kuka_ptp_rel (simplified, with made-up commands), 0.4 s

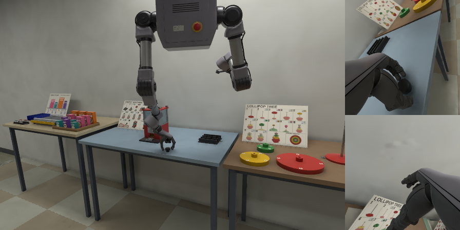R joints 5 12 122 146 92 -150, 480 -354 434, 5 -39 -92, 70 -64 31, 96, tips 15 -12 123, 26 105 124, 5 106 125, -16 106 122, -40 102 103. L joints -18 0 73 47 -48 -95, 203 164 27, 0 0 -100, -42 91 0, 48, tips 15 -15 124, 23 -79 126, 5 -78 125, -11 -40 66, -27 -38 60. Torso joints 775. Base. Camera -1117 -57 524, 97 13 -20, 13 -99 -4

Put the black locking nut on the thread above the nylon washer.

L: PTP_REL {A1 0.16, A2 -0.01, A3 -0.33, A4 0.23, A5 0.38, A6 0.17}
L: GRIP(40.8)
L: SET_thumb({thumb_x -0.1, thumb_y -4.4, thumb_z -0.3})
L: SET_index({index_x 0.1, index_y 4.5, index_z 0.8})
L: SET_middle({middle_x 0.0, middle_y 4.6, middle_z -0.2})
